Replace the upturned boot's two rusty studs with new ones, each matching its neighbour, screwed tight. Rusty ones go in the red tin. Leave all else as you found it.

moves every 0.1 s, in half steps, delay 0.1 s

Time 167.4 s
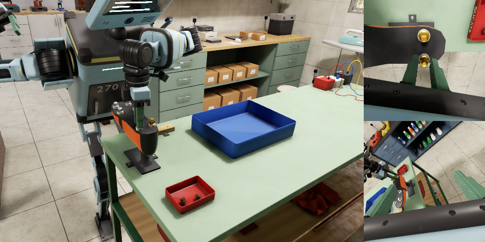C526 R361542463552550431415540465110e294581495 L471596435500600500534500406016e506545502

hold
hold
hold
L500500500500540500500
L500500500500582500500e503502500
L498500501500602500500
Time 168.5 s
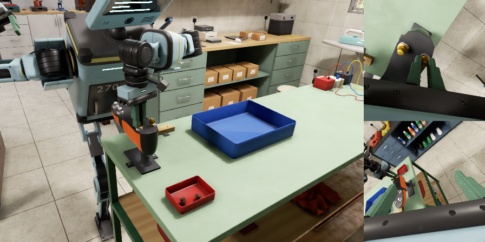C526 R361542463552550431415540465110e294581495 L471596434500600500422500437013e507548502

L498502501503580500500
L498502501502552499500
L498502501500540500500
L498502501500538500500
L498502501500538500500
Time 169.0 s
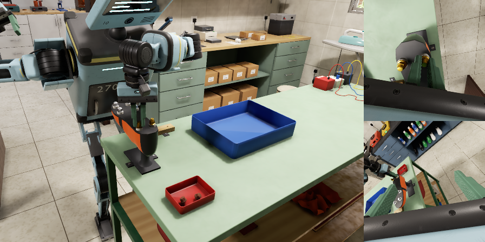C526 R361542463552551431415540465110e294581495 L471596434500600500400500496013e507550501

L498502501500536500500
L498502501500536500500
L498502501500536500500
L498502501502536499500
L498502501502538499500
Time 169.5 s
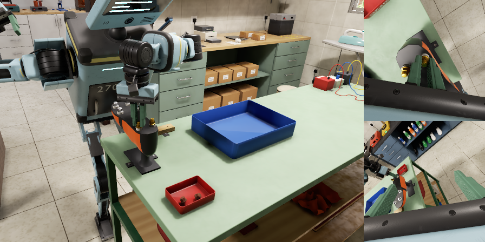C526 R361542463552551431415540465110e294581495 L471596434500600500405500530013e508550501

L498502501500538500500
L498502501500536500500
L498502501500536500500
L498502501500536500500
L498502501502538499500
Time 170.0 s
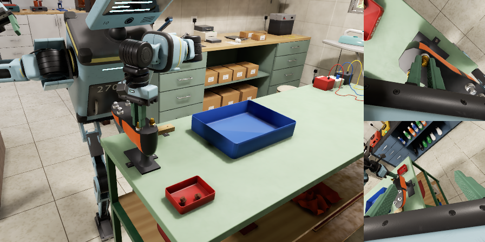C526 R361542463552551431415540465110e294581495 L471596434500600499419500559013e508551501

L498502501502538499500
L498502501501536502500
L498502501501542502500
L498502501502568499500
L498502501502594499500
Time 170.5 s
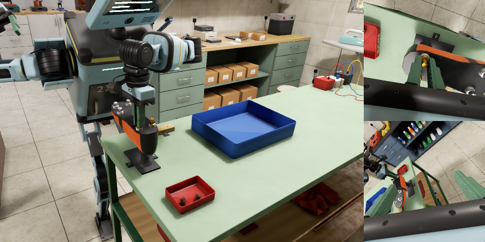C526 R361542463552551431415540465110e294581495 L471596434500600500448500585013e508552501

L498502501502608499500
L498502501500612500500
L498502501500608500500
L498502501502598499500
L498502501502568499500
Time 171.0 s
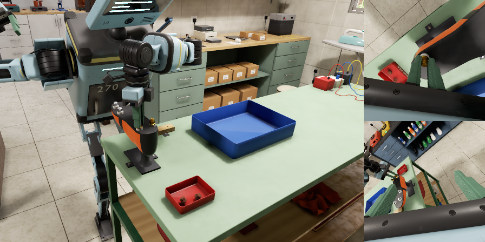C526 R361542463552551431415540465110e294581495 L471596434500600499549500587013e508554500

L498502501501544502500
L498502501501540502500
L498502501502544499500
L498502501502536499500
L498502501500526500500
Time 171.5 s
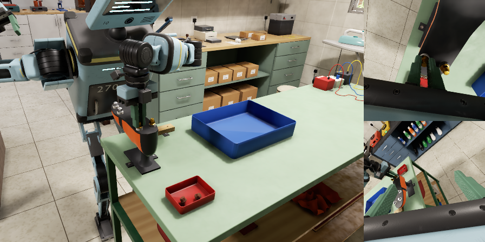C526 R361542463552551431415540465110e294581495 L471596434500600500579500561013e508555500

L498502501500518500500
L498502501501516502500
L498502501501518502500
L498502501500518500500
L500500500500494500500
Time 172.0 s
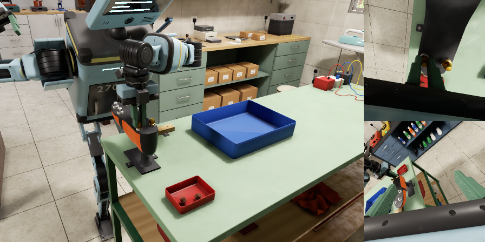C526 R361542463552550431415540465110e294581495 L471596435500600500587500549013e508555500

hold
hold
hold
hold
L500500500500500500510
L500500500500500500509
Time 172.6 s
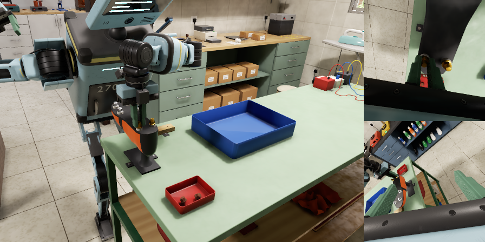C526 R361542463552550431415540465110e294581495 L471596435500600500585500553013e508555500

hold
hold
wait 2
L500486500
L500470500
L499458508497500500500
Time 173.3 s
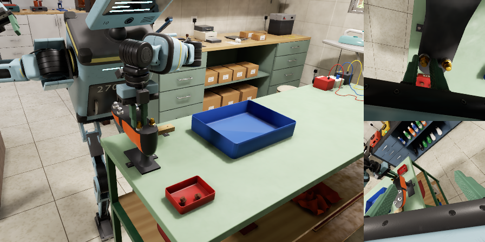C526 R361542463552551431415540465110e294581495 L471594435500600500585500553022e507553500

L501456517494500500540
L503452529486500502540
L503452537476500502540
L504454539469500503540
L503458537467500504540
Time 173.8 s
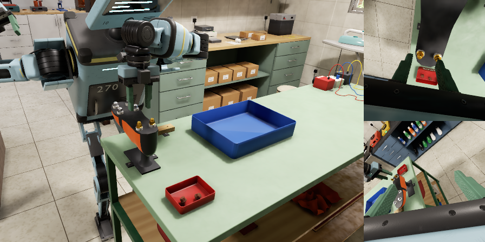C526 R361542463552550431415540465110e294581495 L472581441499599486585508552059e520547508

L503460537470500505540
L503460534473500502530
L502468530480500501500
L502476524486500502500
L503488513493500501500
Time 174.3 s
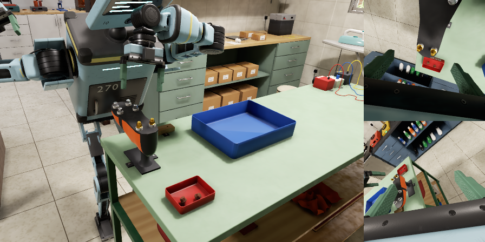C526 R361542463552550431415540465110e294581495 L472571450497592461584523548110e532544517

L500496503
hold
hold
hold
hold
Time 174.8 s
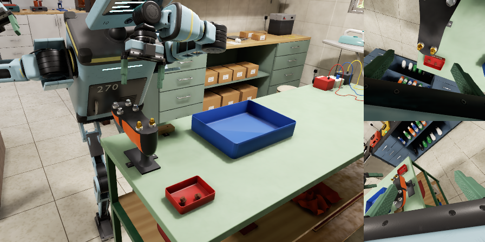C526 R361542463552550431415540465110e294581495 L472570451497591459584524548110e532543517

hold
hold
hold
hold
hold
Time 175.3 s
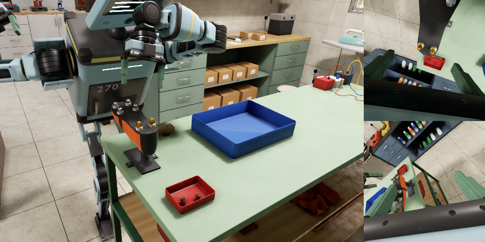C526 R361542463552551431415540465110e294581495 L472570451497591459584524548110e532543517

hold
hold
hold
hold
hold
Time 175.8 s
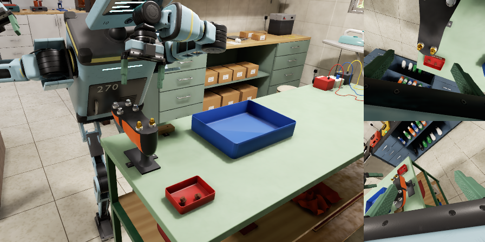C526 R361542463552551431415540465110e294581495 L472570451497591459584524548110e532543517

done
